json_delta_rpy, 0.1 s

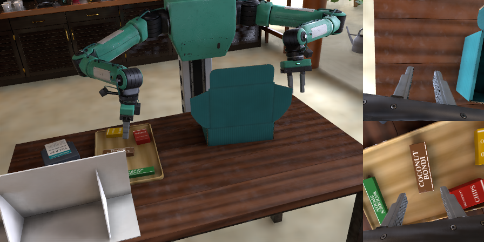R 644 -427 109, -2 -20 -98, -99 12 -1, 58. L 590 272 148, 34 -3 -94, -9 -100 0, 35. Base. Camera 1793 -383 749, -87 13 -48, 18 98 -7

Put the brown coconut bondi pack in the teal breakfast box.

{"right": {"position": {"x": -0.7, "y": -8.1, "z": -6.5}}}
